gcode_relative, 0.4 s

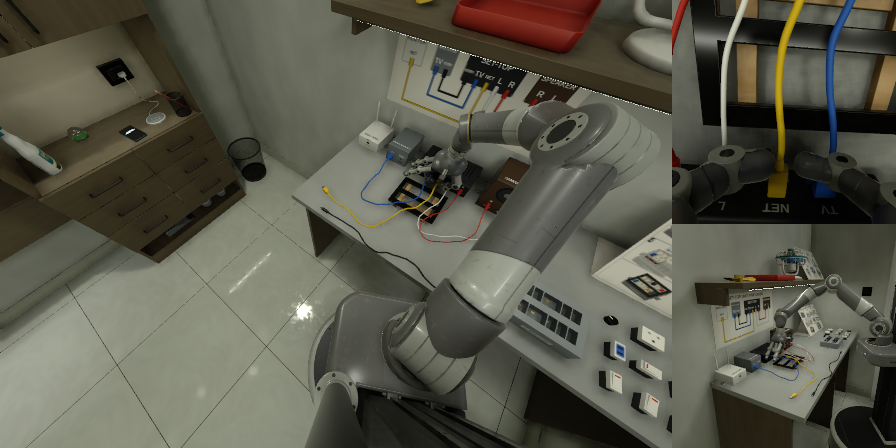R 684 -127 34, 7 1 -100, 43 90 4, 14, tips 0 -19 157, 30 123 158, 0 18 160, -30 123 158. Base. Camera 7 169 741, 51 9 -86, 18 -98 0

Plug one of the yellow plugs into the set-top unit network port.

G91 G1 X-5.4 Y2.9 Z14.9 A0.1 B0.0 C1.4 S20.2
M100 (thumb) 0.0 -2.8 0.8
